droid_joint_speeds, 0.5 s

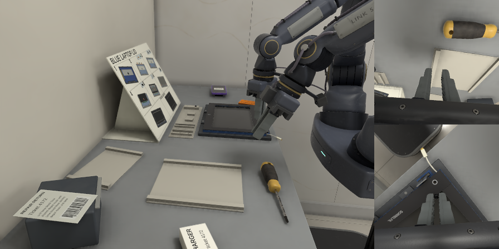R joints -73 47 -53 106 22 54 47, 380 -5 75, 0 -1 -100, 57 82 -1, 8. L joints 25 4 32 131 -56 30 51, 407 226 110, 47 3 -88, -7 100 -1, 16. Torso joints 435. Base. Camera 496 910 396, 13 -92 -37, -99 -14 1

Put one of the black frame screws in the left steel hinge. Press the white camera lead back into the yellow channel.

[0.02, 0.06, 0.07, 0.06, 0.05, -0.10, -0.05, 0.95, 0.00, -0.01, 0.00, 0.00, 0.01, 0.00, -0.02, 0.86, -0.002, 0.000, 0.000, 0.000]
